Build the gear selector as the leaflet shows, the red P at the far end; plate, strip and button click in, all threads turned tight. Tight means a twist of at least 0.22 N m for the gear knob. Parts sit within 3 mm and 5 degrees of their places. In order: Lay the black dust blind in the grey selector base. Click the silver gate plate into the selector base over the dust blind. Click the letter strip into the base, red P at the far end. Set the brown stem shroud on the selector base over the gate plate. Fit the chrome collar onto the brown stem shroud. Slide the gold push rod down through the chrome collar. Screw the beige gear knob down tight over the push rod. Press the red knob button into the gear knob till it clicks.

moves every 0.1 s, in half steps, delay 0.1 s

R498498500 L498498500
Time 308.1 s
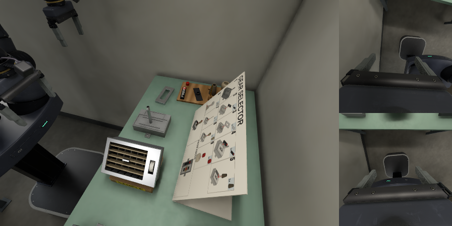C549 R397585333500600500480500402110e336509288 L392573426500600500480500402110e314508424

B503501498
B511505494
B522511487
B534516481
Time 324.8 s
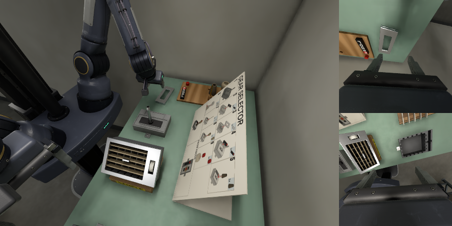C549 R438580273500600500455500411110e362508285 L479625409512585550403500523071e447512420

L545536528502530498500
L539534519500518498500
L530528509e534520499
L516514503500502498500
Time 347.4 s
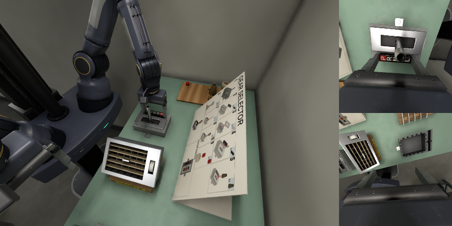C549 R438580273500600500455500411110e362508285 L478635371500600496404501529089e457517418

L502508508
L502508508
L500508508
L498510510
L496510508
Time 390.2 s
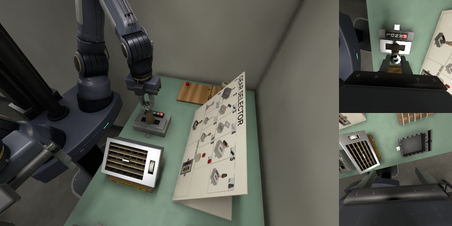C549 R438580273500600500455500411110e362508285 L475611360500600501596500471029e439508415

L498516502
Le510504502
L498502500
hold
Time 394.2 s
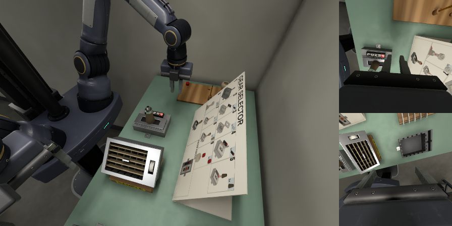C549 R438580273500600500455500411110e362508285 L506609379500600500596500473022e448512415

L596512554
L596512554500494498500
L594514555
L592514551500496498500
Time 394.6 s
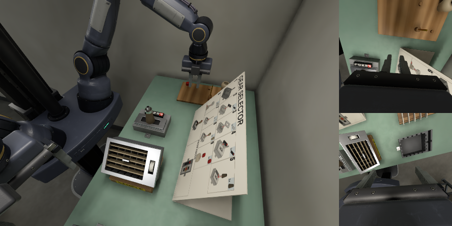C549 R438580273500600500455500411110e362508285 L526611390499600500597501477022e460518413

L584516547500496498500
L576518543500496498500
L555518532
L535514523
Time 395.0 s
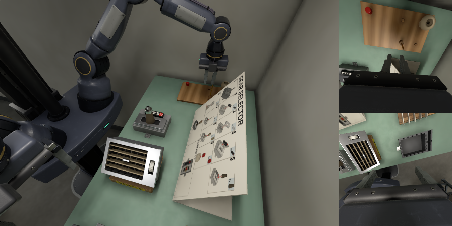C549 R438580273500600500455500411110e362508285 L544615400500600500598500480022e472527412

L516508511
hold
hold
hold
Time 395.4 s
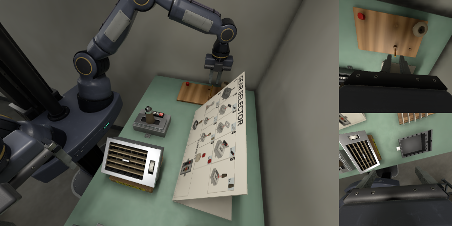C549 R438580273500600500455500411110e362508285 L549617403500600500598500480022e476531412

hold
hold
L496496498
hold
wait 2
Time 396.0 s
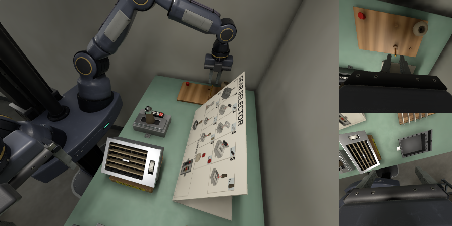C549 R438580273500600500455500411110e362508285 L549617403500600500598500480022e475531412

L498516500
L498534500
L498542500
L498538500
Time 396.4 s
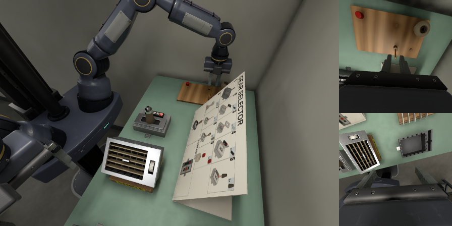C549 R438580273500600500455500411110e362508285 L549622403500600500598500480022e476532412

L498530500
L498524500
L498514500
hold
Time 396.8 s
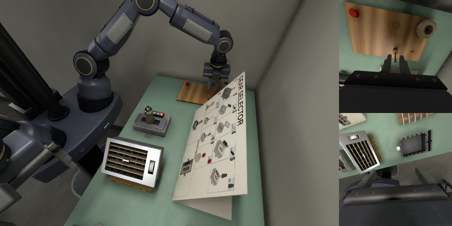C549 R438580273500600500455500411110e362508285 L549628403500600500598500480022e479534411

hold
hold
L496498500500500500478
hold
L498498500
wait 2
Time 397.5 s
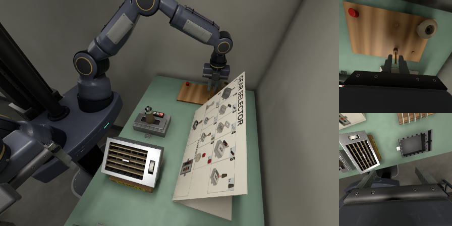C549 R438580273500600500455500411110e362508285 L549628403500600500598500480010e479534411

hold
L498488500
L498468500
L498448500
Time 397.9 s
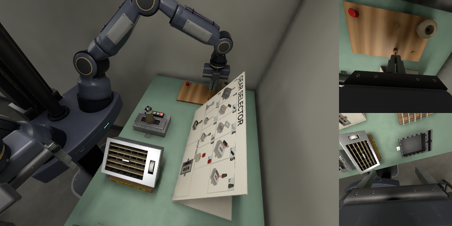C549 R438580273500600500455500411110e362508285 L549628403500600500598500480004e479534411

L496436500
L484438493500498500500e476476505
L463438481500496500500e464464505
L439442468500492500500e448452504
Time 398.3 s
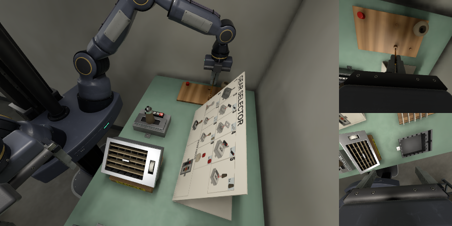C549 R438580273500600500455500411110e362508285 L548616402500600500598500480004e475530412

L422448459500490500500
L410456451500488502500
L406462447500488502500
L404466448500488502500
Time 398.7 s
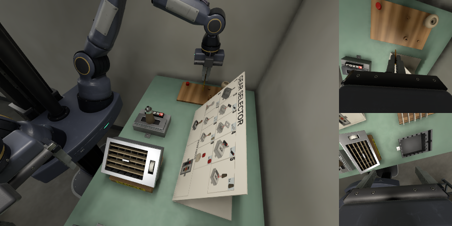C549 R438580273500600500455500411110e362508285 L534606395500600500599500487004e462519413

L406470447500488500500
L406472447500488500500
L406474447500488502500
L406476447498488502500
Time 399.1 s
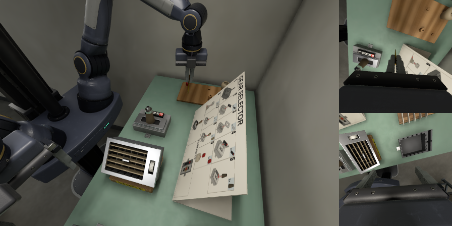C549 R438580273500600500455500411110e362508285 L514600384500600500600500495004e448512415

L404476445498488502500
L404478443500492500500
L406480445500496500500
L408484445
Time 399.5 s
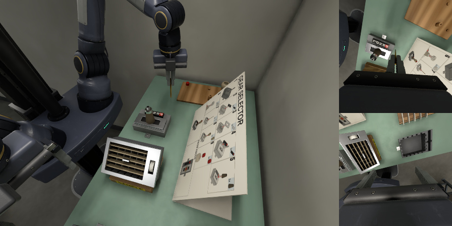C549 R438580273500600500455500411110e362508285 L496595373500600500600500503004e438509419

L416490453
L429496461
L449500472
L467500483
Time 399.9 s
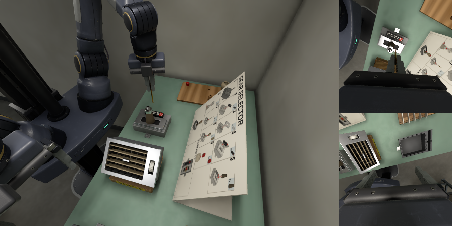C549 R438580273500600500455500411110e362508285 L479593362500600500600500504004e433508421

hold
L494500500
L498500502
hold
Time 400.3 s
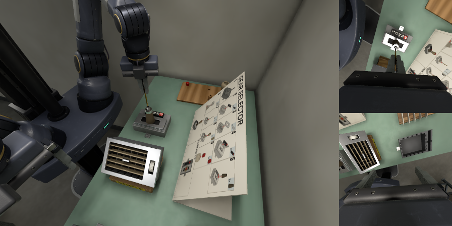C549 R438580273500600500455500411110e362508285 L475594360500600499600500504004e433508421

hold
hold
hold
L498500502
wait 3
L498506502
L498514504498500500500
L498518504
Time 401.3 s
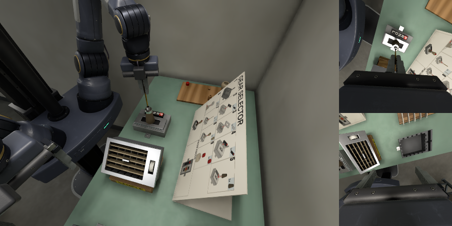C549 R438580273500600500455500411110e362508285 L475595360500600499600500504004e433508421

L498516502
hold
hold
hold
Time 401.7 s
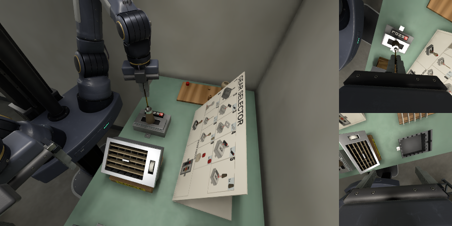C549 R438580273500600500455500411110e362508285 L475597361500600499600500504004e434508421

L498522502
L498546502
L498558500
L498552500
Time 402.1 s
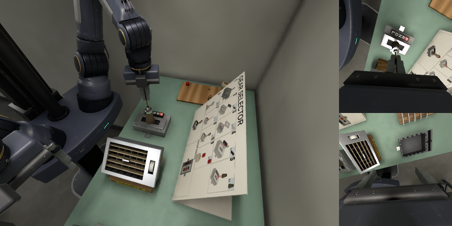C549 R438580273500600500455500411110e362508285 L475604361500600499600500504004e435508419

L498540502
L498526502
L498512502
hold
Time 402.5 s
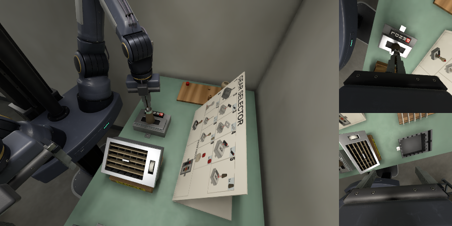C549 R438580273500600500455500411110e362508285 L475611361500600498600500504004e439508416

hold
L498500502500500502518
hold
L498500502500500500500
hold
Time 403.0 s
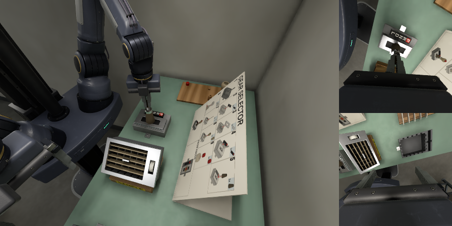C549 R438580273500600500455500411110e362508285 L475611361499600498600501504004e439508415

hold
hold
hold
hold
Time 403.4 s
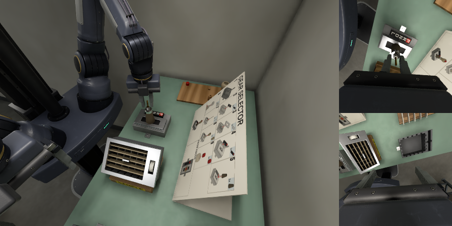C549 R438580273500600500455500411110e362508285 L475611361499600498600501504022e439508415

hold
L503494526500500500537
L512488554
L531484579
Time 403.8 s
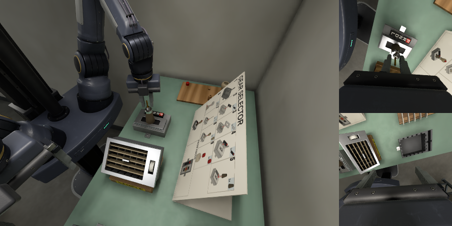C549 R438580272500600500455500411110e362508285 L475611362499600499600501503022e438508416

L553484588
L575490583
L591498573
L600506564
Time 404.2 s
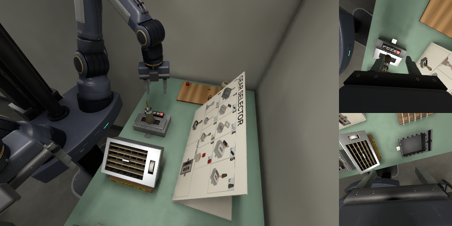C549 R438580273500600500455500411110e362508285 L485608378499600498600501504059e434508423

L604510558
L606512552
L606514550
L608516550
